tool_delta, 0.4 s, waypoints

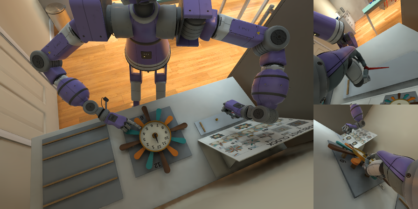R -120 768 268, 48 85 -21, 78 -52 -35, 0, tips 33 78 95, 29 110 121, 5 40 64, -10 37 58. L 403 720 343, 0 100 0, 49 0 -87, 2, tips 18 -34 106, 19 -58 108, 7 -44 67, -10 -41 60. Base. Camera 785, 3 88 48, 100 -3 0

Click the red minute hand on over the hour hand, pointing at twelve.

R500500507503499501500t500500500i499503498m500500500r500500500 L393476497500500541498t500498499i501503498m500500500r500500500 B500500500
